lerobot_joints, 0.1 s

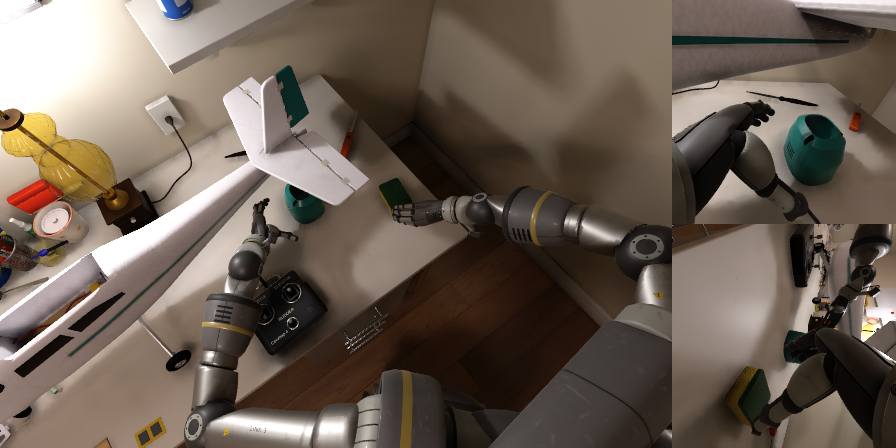R joints 118 0 -133 73 -150 -16 -169, 679 175 81, 58 40 -71, -57 82 0, 81, tips 13 -10 103, 18 89 104, 3 90 105, -11 90 102, -24 88 86. L joints -7 62 25 101 -118 29 -115, 590 507 111, 56 -50 -66, -67 -74 0, 81, tips 13 29 91, 18 -108 92, 3 -108 93, -11 -109 89, -25 -104 71. Torso joints 174. Camera 235 238 974, 38 14 -91, 18 -98 -7
{"right_j1.pos": 118.3, "right_j2.pos": 0.5, "right_j3.pos": -133.3, "right_j4.pos": 72.6, "right_j5.pos": -149.7, "right_j6.pos": -15.8, "right_j7.pos": -168.8, "right_grip.pos": 100, "right_thumb_x.pos": 12.5, "right_thumb_y.pos": -10.4, "right_thumb_z.pos": 103.3, "right_index_x.pos": 17.7, "right_index_y.pos": 89.0, "right_index_z.pos": 104.3, "right_middle_x.pos": 3.3, "right_middle_y.pos": 89.6, "right_middle_z.pos": 105.3, "right_ring_x.pos": -10.5, "right_ring_y.pos": 89.9, "right_ring_z.pos": 102.2, "right_little_x.pos": -23.7, "right_little_y.pos": 87.9, "right_little_z.pos": 85.8, "left_j1.pos": -7.1, "left_j2.pos": 61.7, "left_j3.pos": 24.8, "left_j4.pos": 101.1, "left_j5.pos": -118.2, "left_j6.pos": 28.6, "left_j7.pos": -114.6, "left_grip.pos": 100, "left_thumb_x.pos": 12.7, "left_thumb_y.pos": 28.7, "left_thumb_z.pos": 91.3, "left_index_x.pos": 17.6, "left_index_y.pos": -108.0, "left_index_z.pos": 91.6, "left_middle_x.pos": 3.2, "left_middle_y.pos": -107.9, "left_middle_z.pos": 92.7, "left_ring_x.pos": -10.6, "left_ring_y.pos": -108.5, "left_ring_z.pos": 89.4, "left_little_x.pos": -25.4, "left_little_y.pos": -104.0, "left_little_z.pos": 71.4, "t1.pos": 174.2}

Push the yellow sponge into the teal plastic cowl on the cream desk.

{"right_j1.pos": 114.4, "right_j2.pos": -3.3, "right_j3.pos": -134.6, "right_j4.pos": 63.3, "right_j5.pos": -152.0, "right_j6.pos": -20.0, "right_j7.pos": -166.4, "right_grip.pos": 100, "right_thumb_x.pos": 12.5, "right_thumb_y.pos": -10.3, "right_thumb_z.pos": 103.3, "right_index_x.pos": 17.8, "right_index_y.pos": 89.0, "right_index_z.pos": 104.3, "right_middle_x.pos": 3.3, "right_middle_y.pos": 89.6, "right_middle_z.pos": 105.3, "right_ring_x.pos": -10.6, "right_ring_y.pos": 89.9, "right_ring_z.pos": 102.2, "right_little_x.pos": -23.7, "right_little_y.pos": 87.8, "right_little_z.pos": 85.8, "left_j1.pos": 4.4, "left_j2.pos": 65.7, "left_j3.pos": 11.8, "left_j4.pos": 92.6, "left_j5.pos": -114.9, "left_j6.pos": 25.0, "left_j7.pos": -116.3, "left_grip.pos": 100, "left_thumb_x.pos": 12.6, "left_thumb_y.pos": 28.9, "left_thumb_z.pos": 91.1, "left_index_x.pos": 17.6, "left_index_y.pos": -108.0, "left_index_z.pos": 91.5, "left_middle_x.pos": 3.2, "left_middle_y.pos": -107.9, "left_middle_z.pos": 92.3, "left_ring_x.pos": -10.7, "left_ring_y.pos": -108.9, "left_ring_z.pos": 89.9, "left_little_x.pos": -25.1, "left_little_y.pos": -104.2, "left_little_z.pos": 71.4, "t1.pos": 174.4}
